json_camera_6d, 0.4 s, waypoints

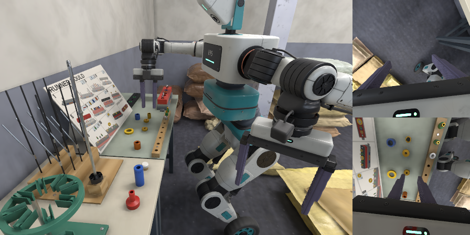R -128 -57 861, -2 97 25, 100 4 -8, 39. L 213 169 418, -1 90 44, -83 -25 49, 128. Base. Camera 450, 1 -90 -44
{"right": {"position": [-0.128, -0.057, 0.861], "rotation": [0.087, -0.249, 0.965, 0.996, 0.044, -0.078], "gripper": 0.039}, "left": {"position": [0.213, 0.169, 0.418], "rotation": [-0.555, 0.357, -0.751, -0.832, -0.253, 0.494], "gripper": 0.128}, "base": [0.000, 0.000, 0.000]}

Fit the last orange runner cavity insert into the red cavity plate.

{"right": {"position": [-0.155, 0.036, 0.732], "rotation": [0.085, -0.247, 0.965, 0.996, 0.050, -0.075], "gripper": 0.039}, "left": {"position": [0.213, 0.168, 0.418], "rotation": [-0.555, 0.358, -0.751, -0.832, -0.254, 0.493], "gripper": 0.128}, "base": [0.000, 0.000, 0.000]}
